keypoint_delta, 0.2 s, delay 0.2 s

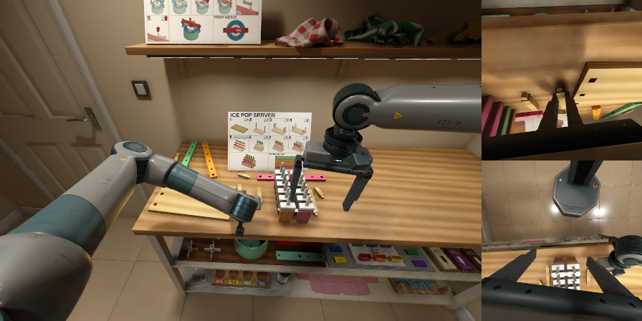R 210 385 331, 0 100 0, -97 0 25, 128. L -2 614 526, -4 71 71, -100 0 -5, 17. Base. Head 14 37. Camera 1491, 0 60 80, 100 0 0

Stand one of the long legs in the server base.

R500500499501500501501500501 L487453516516510488482509488 B500500500 E500501
